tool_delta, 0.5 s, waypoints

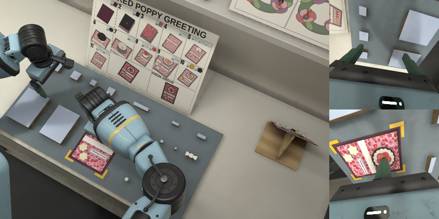R -184 1068 416, 0 100 0, 47 0 88, 0. L -354 1008 569, 0 100 -1, -48 -1 -88, 110. Base. Camera 1107, 0 91 42, 100 0 0

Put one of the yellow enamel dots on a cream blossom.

R304481487500500500521 L500500499500500500500 B500500500
